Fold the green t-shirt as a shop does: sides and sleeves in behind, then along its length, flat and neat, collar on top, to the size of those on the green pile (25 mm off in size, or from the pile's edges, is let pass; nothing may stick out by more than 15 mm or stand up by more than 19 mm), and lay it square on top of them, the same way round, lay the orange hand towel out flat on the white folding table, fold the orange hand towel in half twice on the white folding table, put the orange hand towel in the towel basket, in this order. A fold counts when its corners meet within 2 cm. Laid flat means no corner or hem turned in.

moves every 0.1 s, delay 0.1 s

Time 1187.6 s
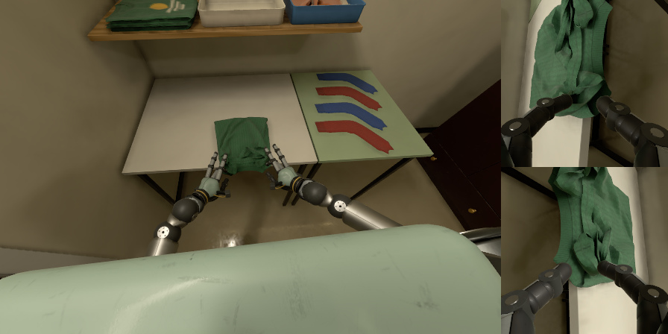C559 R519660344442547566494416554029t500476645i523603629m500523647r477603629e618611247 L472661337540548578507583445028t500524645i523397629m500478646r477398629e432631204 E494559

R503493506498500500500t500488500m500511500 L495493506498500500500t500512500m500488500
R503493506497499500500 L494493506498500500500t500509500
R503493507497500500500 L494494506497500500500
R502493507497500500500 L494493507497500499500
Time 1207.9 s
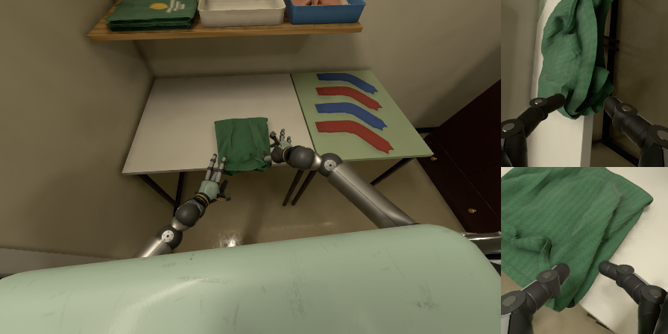C559 R519653366465568564575480563029t500476645i523601631m500523647r477603629e600621268 L471664338538541583505588454040t500530645i523397629m500472647r477398629e402625213 E494559

R497500511492513502500
R497500512492512502500e473507517
R497500511492511502500
R498500511492511501500
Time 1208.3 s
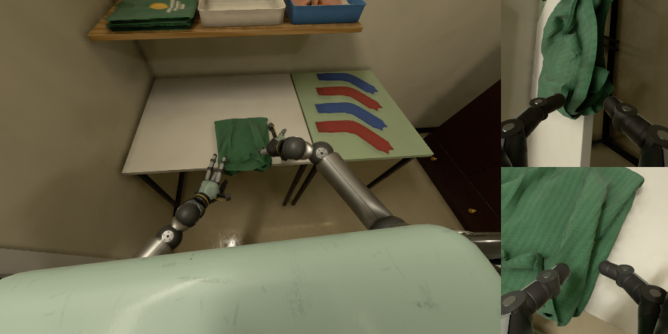C559 R518654371473574561585488551029t500476645i523601631m500523647r477603629e592623273 L471664338538541583505588454040t500530645i523397629m500472647r477398629e402625213 E494559

R498501511492511501500
R498500511493511502500e466507509
R498501510494510502500e464507505
R498502510493510501500e464506504
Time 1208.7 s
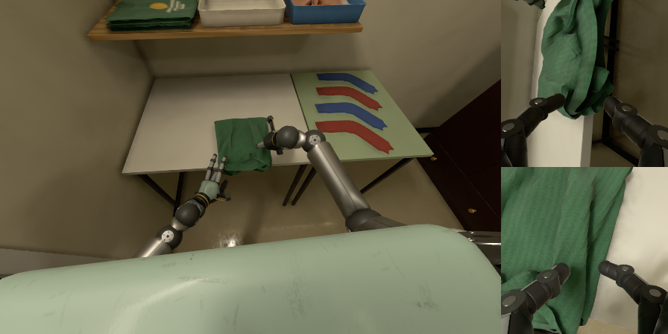C559 R518654376481580556593496538029t500476645i523601631m500523647r477603629e578626278 L471664337538541583505588454040t500530645i523397629m500472647r477398629e402625213 E494559

R498502509494509501500e469503505
R498500505497506501500e483501503
R500500501499502500500e495500501
R501499499e500499501
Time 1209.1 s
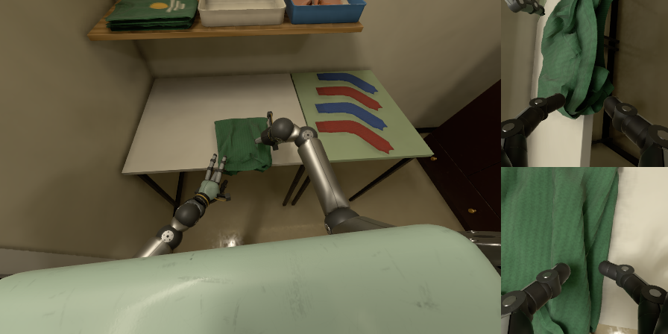C559 R517656380485585551597501526029t500476645i523601631m500523647r477603629e566628279 L471663337538541583505588454040t500530645i523397629m500472647r477398629e402625213 E494559

hold
hold
R499502504
R499505509
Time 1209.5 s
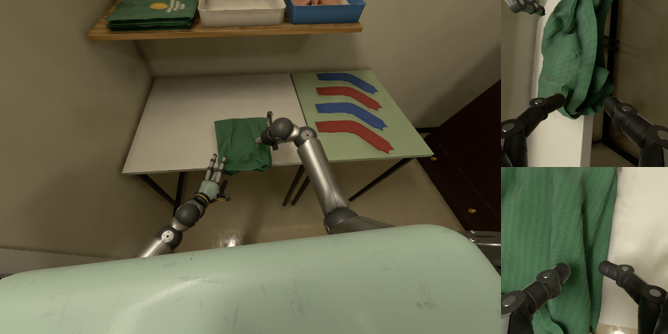C559 R517656380486585551597500526029t500476645i523601631m500523647r477603629e566628279 L471663337538541583505588454040t500530645i523397629m500472647r477398629e402625213 E494559

R500508511
R501509511
R500511509500500499500
R500512508
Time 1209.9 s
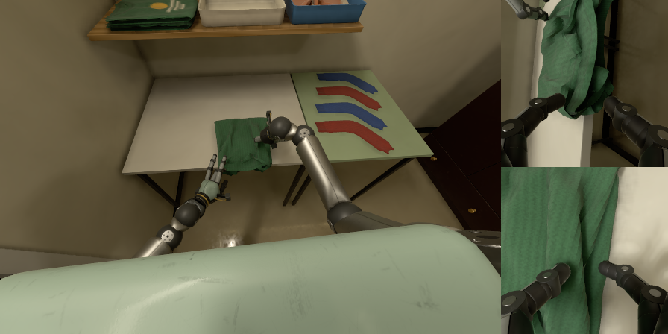C559 R517659385486585551597500526029t500476645i523601631m500523647r477603629e568626282 L471663337538541583505588454040t500530645i523397629m500472647r477398629e402625213 E494559

R500512506
R499513503
R500513501
R501511501
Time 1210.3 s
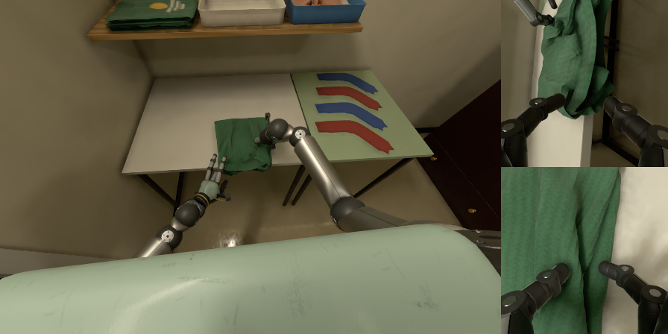C559 R517666388487585551597500526029t500476645i523601631m500523647r477603629e571624285 L471663337538541583505588454040t500530645i523397629m500472647r477398629e402625213 E494559

R500506500
hold
hold
hold
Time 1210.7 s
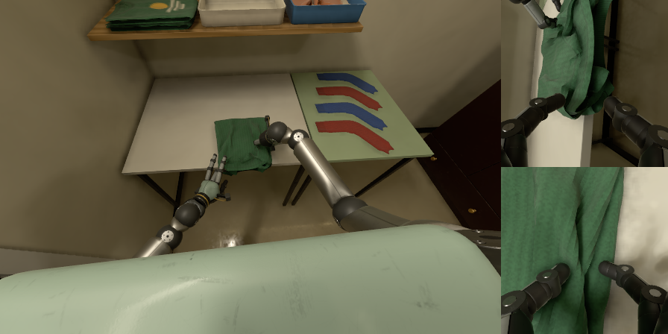C559 R517668388487585551597500526029t500476645i523601631m500523647r477603629e572624285 L471663337538541583505588454040t500530645i523397629m500472647r477398629e402625213 E494559

hold
Rt500504500i500502498m500496500
R501500499501500499500t500505500m500495500
Rt500505500m500495500
R501499500500500499500t500505500m500495500
R501498500500500499500t500505500m500495500
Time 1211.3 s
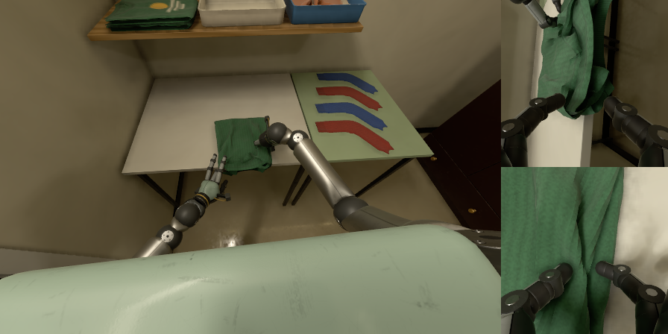C559 R517669388487585552597499526022t500479645i523600632m500519647r477603629e573624285 L471663337538541583505588454040t500530645i523397629m500472647r477398629e402625213 E494559

Rt500505500m500495500
R501499499501500499500t500505500m500495500
R501500499501500498500t500505500m500495500
Rt500505500m500495500
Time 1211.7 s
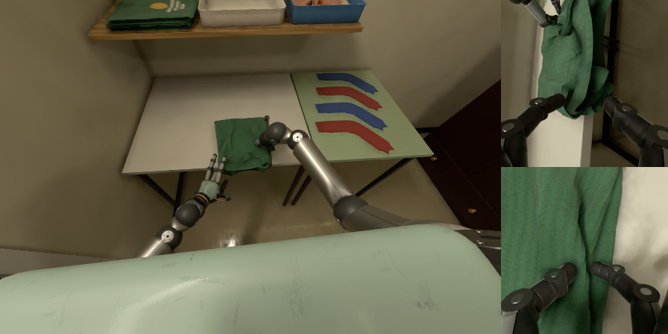C559 R517668388488585552597497526012t500484645i523600632m500513647r477603629e573624286 L471663337538541583505588454040t500530645i523397629m500472647r477398629e402625213 E494559

R501499500500500499500t500505500m500495500
R501499500500500499500t500505500m500495500
Rt500505500m500495500
Rt500506500m500494500
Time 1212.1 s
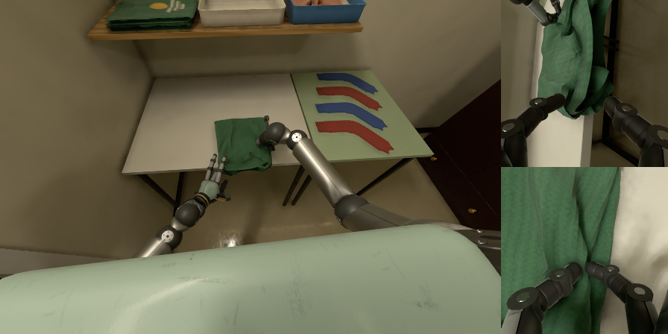C559 R517668388490585552596495526001t500489645i523600632m500508647r477603629e573623286 L471663337538541583505588454040t500530645i523397629m500472647r477398629e402625213 E494559

Rt500506499m500493499
Rt500507499m500492499
Rt500508496m500487494r500499501
Rt500520489i500499500m500469481r500495504
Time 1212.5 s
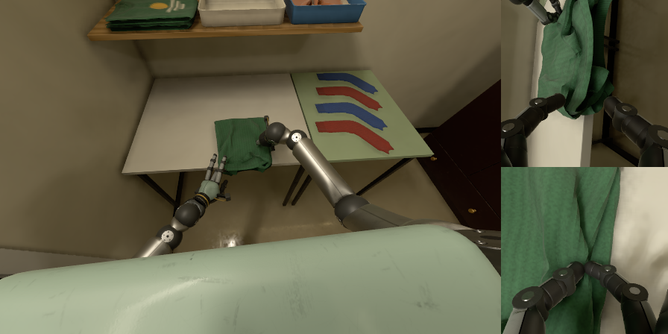C559 R517668388490585552596495526000t500493646i523600632m500505648r477603629e573623286 L471663337538541583505588454040t500530645i523397629m500472647r477398629e402625213 E494559

Rt500530480i500497503m500456464r500494505
Rt500533477i500494504m500453458r500494505
Rt500532478i500495504r500494505
Ri500494504r500494505
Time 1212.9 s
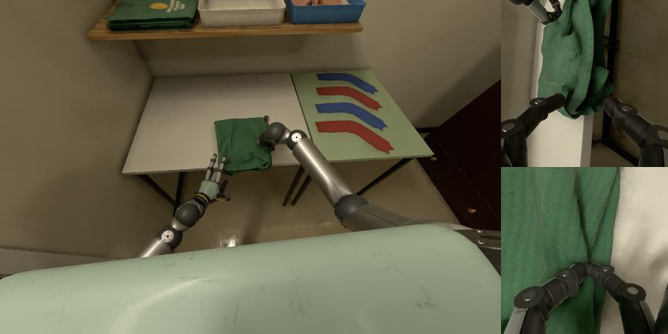C559 R517668388490585552596495526000t500495644i523596635m500505648r477598633e573623286 L471663337538541583505588454040t500530645i523397629m500472647r477398629e402625213 E494559

Ri500493504r500493505
R501499499i500495504r500493504
R502498499i500494504r500495504
R504496499i500494503r500494504
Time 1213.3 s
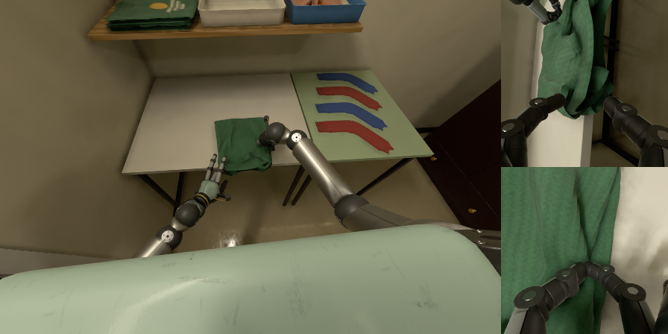C559 R517668388490585552596495526000t500495644i523588640m500505648r477590639e574623286 L471663337538541583505588454040t500530645i523397629m500472647r477398629e402625213 E494559

R505496499i500497502r500493504e504498502
R505496499i500499500r500497502e504498502
R506497500500500499500i500498501r500499500e502499500
R507499500i500499500r500499500e502500499
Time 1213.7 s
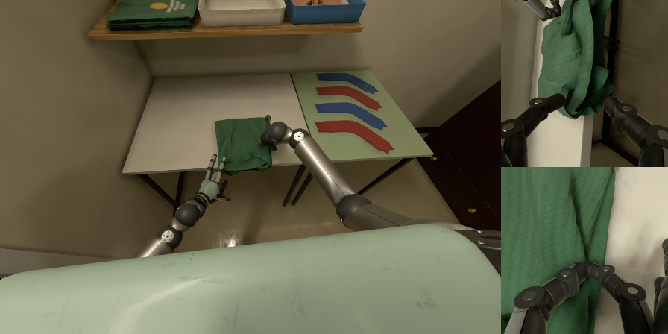C559 R519667388490585552596495526000t500495644i523584643m500505648r477584643e575623286 L471663337538541583505588454040t500530645i523397629m500472647r477398629e402625213 E494559

R507500500500500500500i500497501r500499500
R506500500r500497501
R504499500i500497501r500497501
R502499499i500497501r500496502
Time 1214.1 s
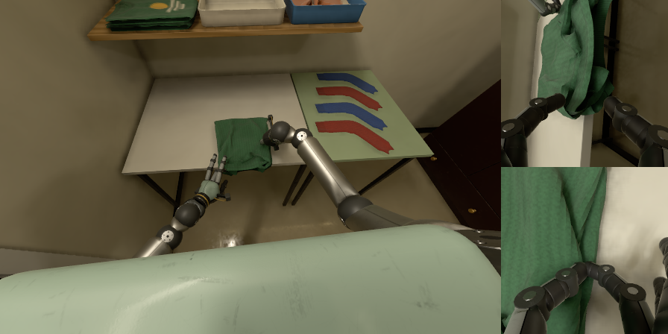C559 R522667389491585552596495526000t500495644i523581644m500505648r477582643e576623286 L471663337538541583505588454040t500530645i523397629m500472647r477398629e402625213 E494559

Ri500497501r500497501
hold
hold
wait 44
R502501500
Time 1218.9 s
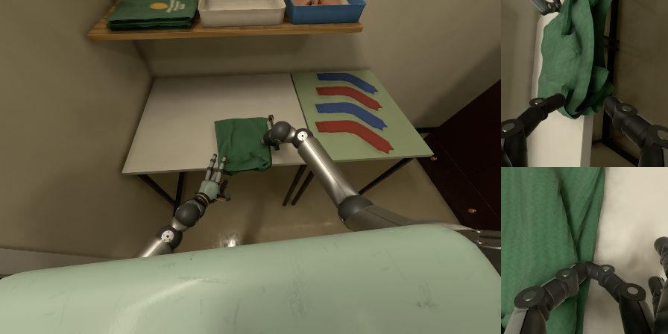C559 R522667389491585552596494526000t500495644i523578645m500505648r477578645e576623285 L471663337538541583505588454040t500530645i523397629m500472647r477398629e402625213 E494559

R503502500
R503502500
R503502500
hold
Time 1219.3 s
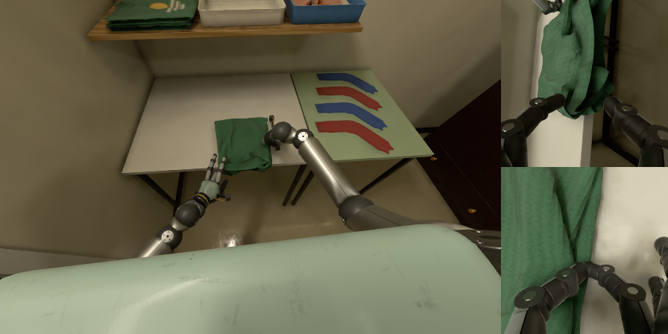C559 R523668389491585552596495526000t500495644i523578645m500505648r477578645e576623285 L471663337538541583505588454040t500530645i523397629m500472647r477398629e402625213 E494559

hold
hold
R501499499500500501500t500528481i500502499m500456463r500502499
R502499499t500514491i500510495m500473481r500510495
R503499500500500501500t500494499i500516491m500500496r500515492
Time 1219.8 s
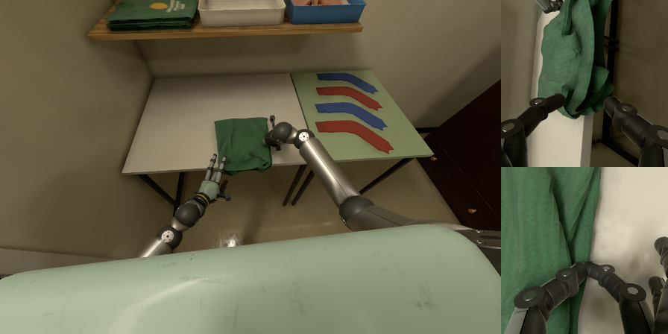C559 R524669389490585552596495526000t500495644i523580644m500505648r477580644e577623285 L471663337538541583505588454040t500530645i523397629m500472647r477398629e402625213 E494559

R503499500500500501500t500485501i500519488m500513499r500519488
R503500500500500501500i500516489r500516489
R503500500500500501500i500511492r500511492
R503499500500500501500r500506495
